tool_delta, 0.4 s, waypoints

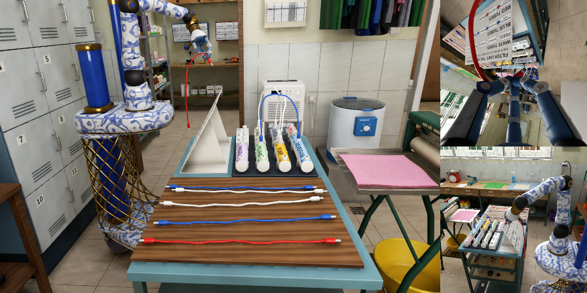R -76 138 1604, 35 78 -52, 85 -3 52, 0, tips 0 -8 147, 5 3 146, -7 7 148. Base. Camera 1345, -1 37 93, 100 4 0

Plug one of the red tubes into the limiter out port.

R500500500500500500500t500508496i493495496m510492494 B500511482
